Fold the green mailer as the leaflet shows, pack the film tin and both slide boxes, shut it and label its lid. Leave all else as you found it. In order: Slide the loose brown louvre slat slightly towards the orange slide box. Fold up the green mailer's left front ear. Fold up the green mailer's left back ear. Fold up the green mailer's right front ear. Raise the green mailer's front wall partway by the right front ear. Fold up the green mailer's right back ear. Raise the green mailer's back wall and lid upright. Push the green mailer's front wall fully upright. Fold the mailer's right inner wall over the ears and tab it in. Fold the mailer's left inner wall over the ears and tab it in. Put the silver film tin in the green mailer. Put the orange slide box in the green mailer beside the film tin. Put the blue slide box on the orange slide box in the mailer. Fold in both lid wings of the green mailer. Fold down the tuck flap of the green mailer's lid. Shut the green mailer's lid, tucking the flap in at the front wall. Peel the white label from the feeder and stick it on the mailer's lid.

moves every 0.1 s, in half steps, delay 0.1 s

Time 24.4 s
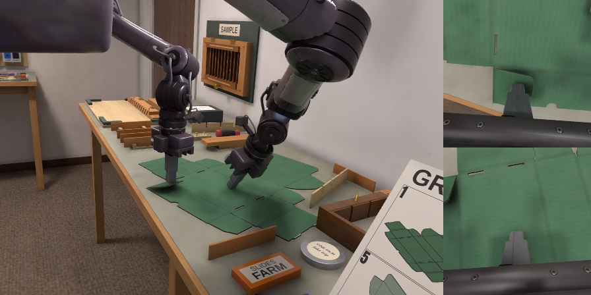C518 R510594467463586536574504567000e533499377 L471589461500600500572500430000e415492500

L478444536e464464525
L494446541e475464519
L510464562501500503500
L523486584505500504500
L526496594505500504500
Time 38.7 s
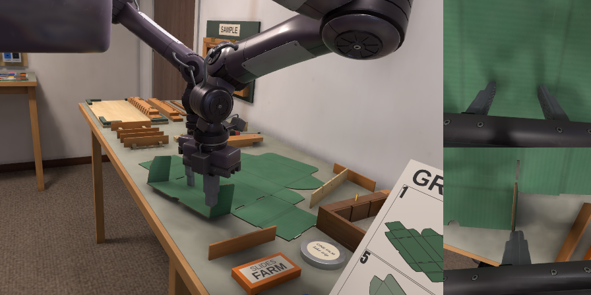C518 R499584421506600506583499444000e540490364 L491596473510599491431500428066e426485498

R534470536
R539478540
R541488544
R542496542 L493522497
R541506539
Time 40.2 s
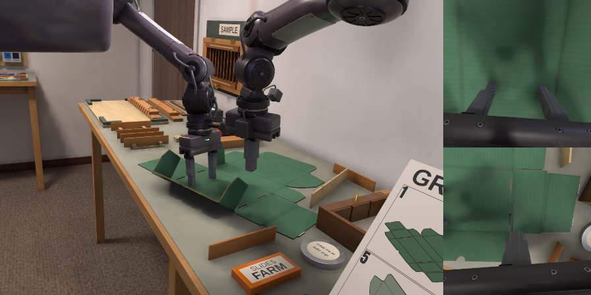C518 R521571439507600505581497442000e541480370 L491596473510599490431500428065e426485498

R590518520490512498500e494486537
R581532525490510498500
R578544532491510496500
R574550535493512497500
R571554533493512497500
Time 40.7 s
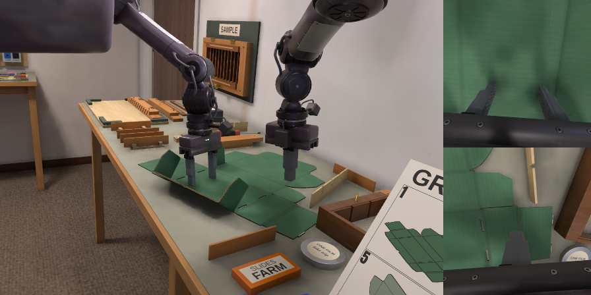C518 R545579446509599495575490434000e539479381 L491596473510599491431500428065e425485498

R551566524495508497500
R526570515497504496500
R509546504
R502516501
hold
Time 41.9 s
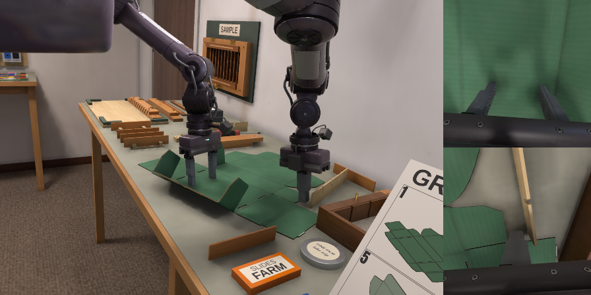C518 R554594450510599491571486431000e529488395 L491596473510599490431500428065e425485498

hold
R506510510
R511518519
R504512515 L495522497
R497502505 L495522496
R490502502 L498522495
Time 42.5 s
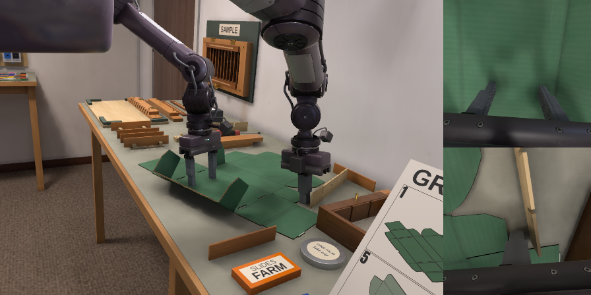C518 R556596453510599491571486431000e524490400 L491596473510599490431500428065e426485498

R486500502
R486498502 L500522496
R488494501
R488488501498496504500
R488484501498492504500
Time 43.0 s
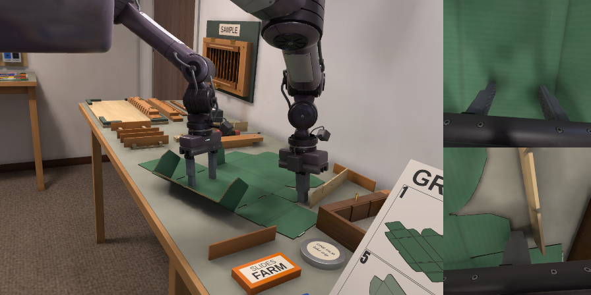C518 R555596453511599491570485431000e525490400 L491596473509599491431500428065e426485498

R488478503
R485470504
R481464508
R476460513
R467460522504500506500 L498522495
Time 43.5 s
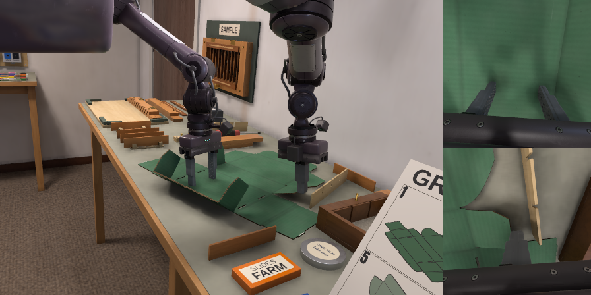C518 R553589454511599490573485433000e527486398 L491596473509599491431500428065e426485498

R460468530506500510500 L495522496
R452482537507500512500 L495522497
R444496544509498513500 L493522497
R440514547509498513500
R450520545509500509500
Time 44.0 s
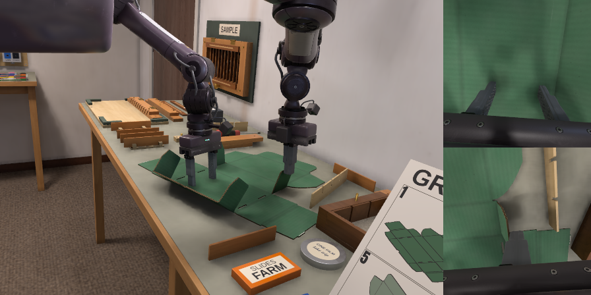C518 R544581462504600496574494433000e528483400 L491596473510599491431500428065e426485498

R454526540506500505500
R460536532
R471546524
R481548517
R490534506
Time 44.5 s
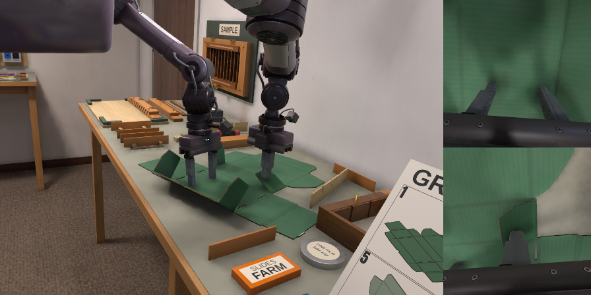C518 R532590473500600500574500433000e517489408 L491596473510599490431500428065e425485498

R499512502
R517482501506500496500
R534454503511500490500e565468456
R551444495515502487500
R556452484515500487500
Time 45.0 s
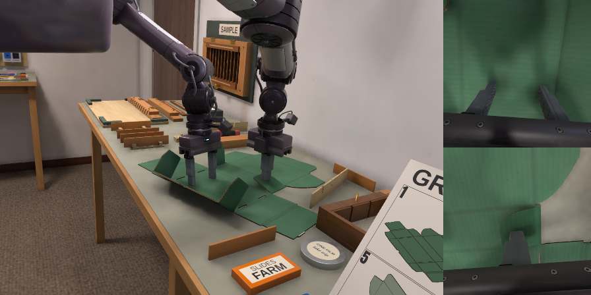C518 R535589475503600504574500433000e520488406 L491596473510599490431500428065e425485498

R564468486514500489500
R567484494512500488500
R558504514
R539522530
R509536528
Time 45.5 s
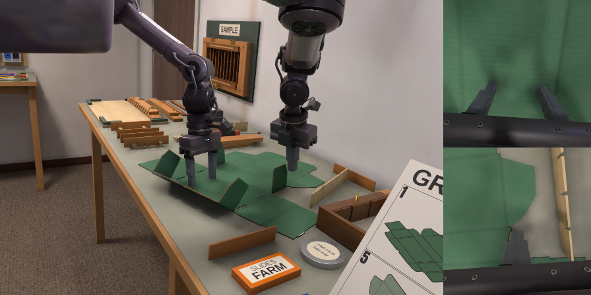C518 R552583473513598515574500433000e529484397 L491596473510599491431500428065e425485498

R486540516
R487524505
R495508497
hold
hold
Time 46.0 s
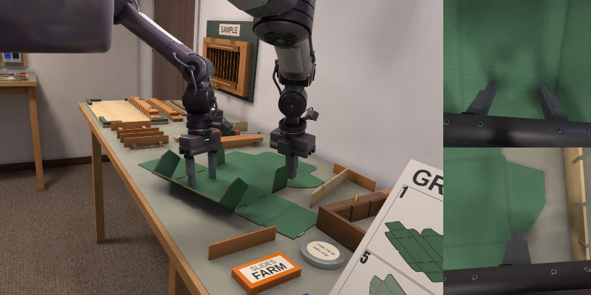C518 R552590478513598515574500433000e522489404 L491596473510599490431500428065e425485498

hold
hold
hold
R499498497
hold
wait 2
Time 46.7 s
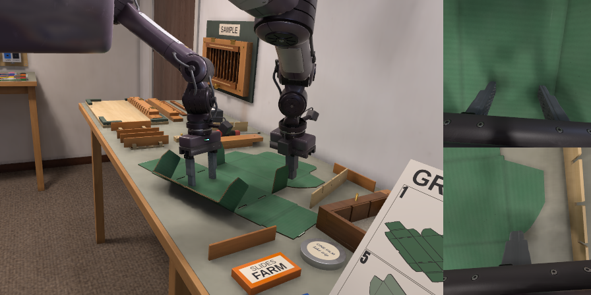C518 R552590478513598515574500433000e522489404 L491596473510599490431500428065e425485498

R494498495
R487496490
R488488488
R490480489
R487472485
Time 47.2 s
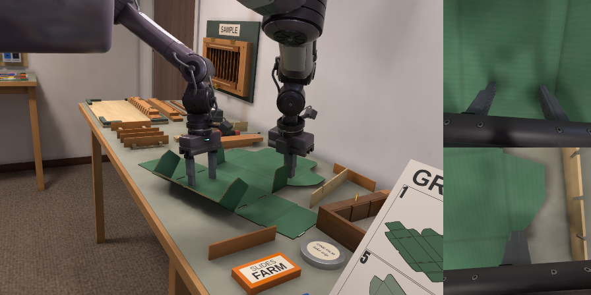C518 R550588476514598515574500433000e525488401 L491596473510599490431500428065e425485498

R483466481
R477464474500500500500e529476467
R470470466
R465476461
R459488456
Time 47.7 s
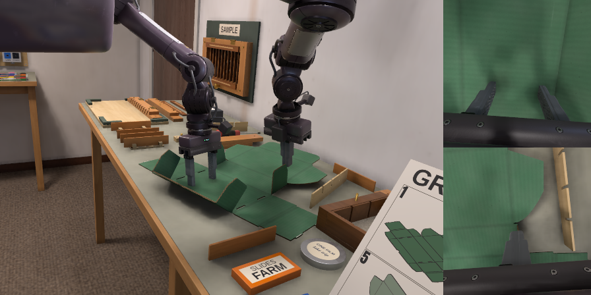C518 R545578471515597517574500432000e533482392 L491596473510599490430500429066e425485498

R458498454
R457508451
R459516452
R463526456 L494518499
R468536460e503512484 L494492499
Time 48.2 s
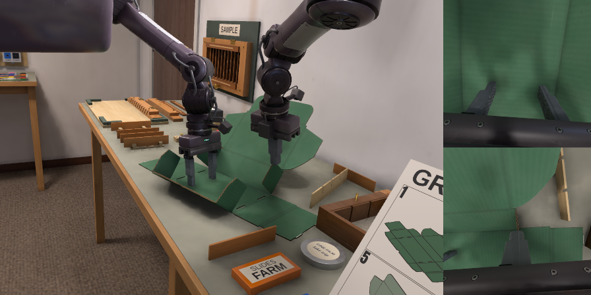C518 R536575460515597517574500432000e538481382 L491596473510599490430500429066e426485498

R471544464 L491464496503498499500
R482540476 L485442484512496497500
L472438471524494496500
L466440464529494496500e505468504
R505526498499500502500 L463444467529496496500e513468500
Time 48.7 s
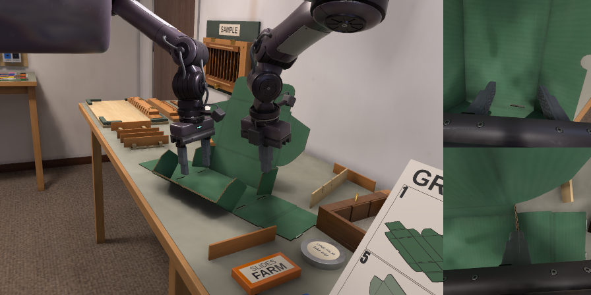C518 R530577455514598515574500433000e539483378 L485584468512599503432510427066e423480501

L450456485519498498500e495474506
L438468506509498500500e466478520
L433484530504498500500e446482525
L438498542
L464502529
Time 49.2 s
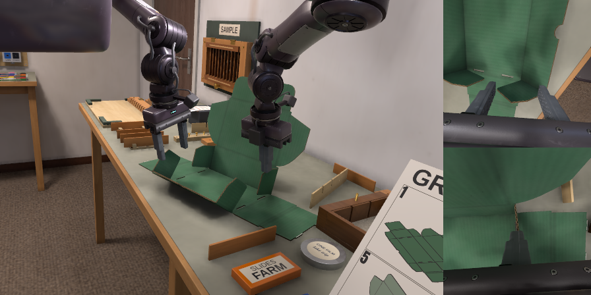C518 R530577455513598515574501433000e539482378 L470575469514598516434521428066e417473505

L489500510
hold
hold
hold
hold
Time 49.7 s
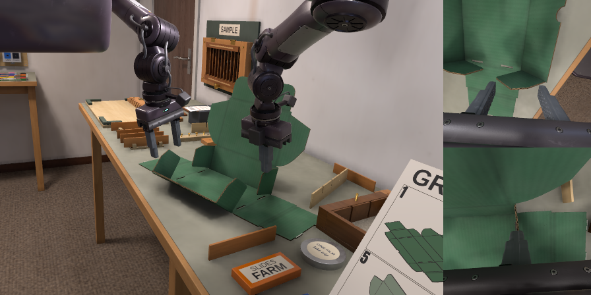C518 R530577455513598515574500433000e539482378 L467575471514598516434521428066e411472507

L502502501
L504500502
L504500502
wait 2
R496526489 L505510504500502500500
R487526481 L509516509500504500500
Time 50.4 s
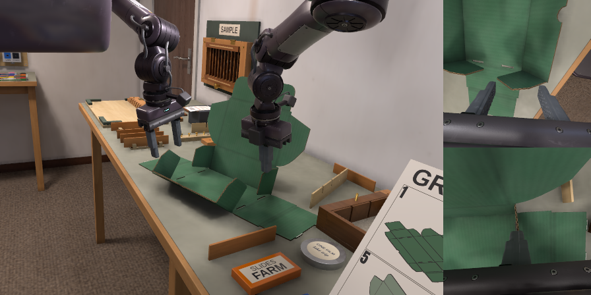C518 R530577455513598515574500433000e539482378 L467575472514598516434521428066e411472507

R482526474 L514512513500504500500
R482520474 L517502515
R486514482 L523498522496500503500
L528500531494500504500
L530504534493500506500
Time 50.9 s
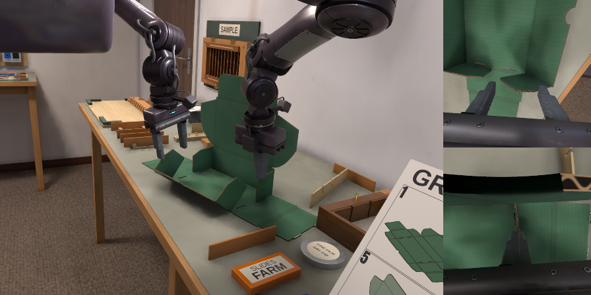C518 R527580450514598515574500433000e540484375 L471577476513598514432519429066e412472507

L528510533495500506500
L526516530496500505500
L520522527496498505500
L514528522490500511500
R499502497 L508532515486500516500
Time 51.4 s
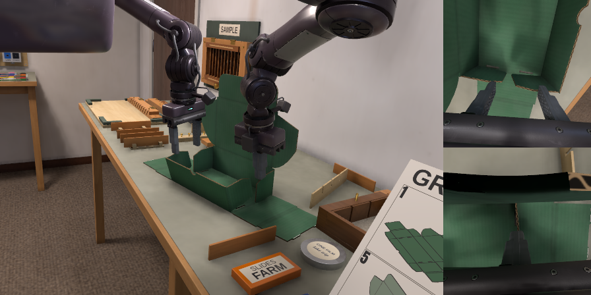C518 R526580450514598515574500433000e540484375 L479577484507600507432510428065e415472506

R498486499 L501532507491500509500e528512487
R503470495 L494530499
R525472470493502501500 L489528495
R551488440486502502500
R562502425484502501500e512482461
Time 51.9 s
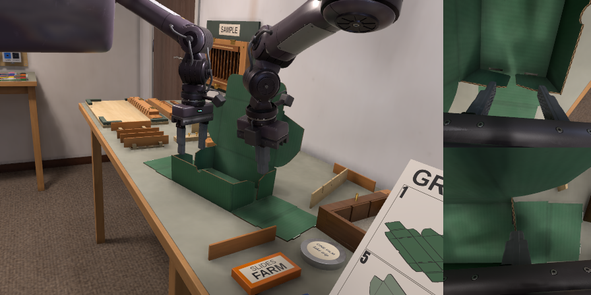C518 R529575447513598513574499432000e541482372 L482579486501600500431500427065e420472504

R563508423484502501500e510482465
R558516424483502503500
R554524424483502503500
R549534428484502501500
R544542435486502502500
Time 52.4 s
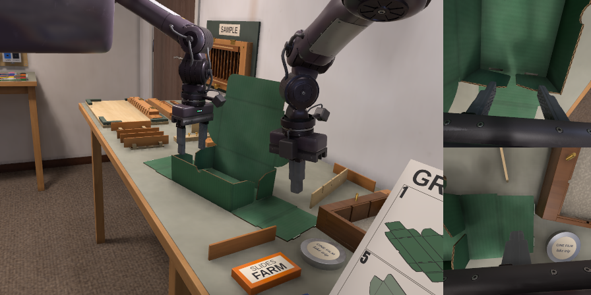C518 R545579426511599498572491432000e543479361 L482579486500600500431500427065e420473504

R529560456490502502500
R517572479
R505550494
hold
hold
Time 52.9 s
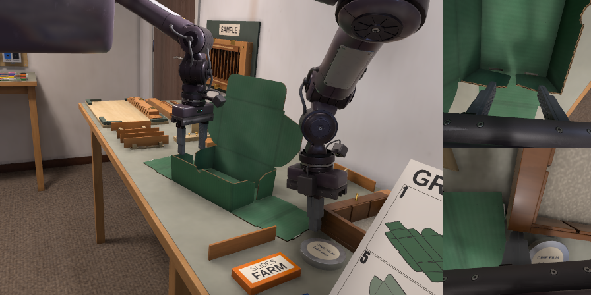C518 R553594416510599490572487432000e542485361 L482579486500600500431500427065e420472504

R497498501
hold
hold
hold
R496498503
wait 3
